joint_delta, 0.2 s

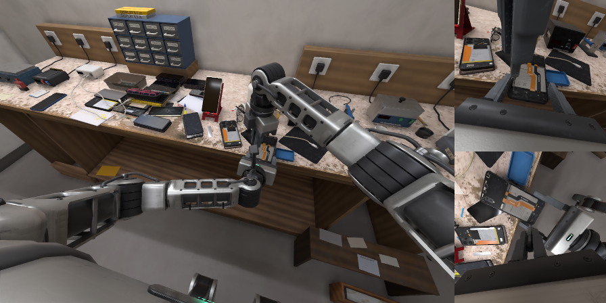R joints 68 -5 -62 56 -125 99 107, 516 36 114, 0 1 -100, -82 -57 0, 12. L joints 36 17 -77 90 -30 -64 -95, 525 6 37, 92 -9 -37, -10 -99 0, 74. Torso joints 417. Camera 116 21 508, 64 18 -75, 27 -96 0

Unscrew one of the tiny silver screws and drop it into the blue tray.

R509507474500526488213489 L500500500502497498498490
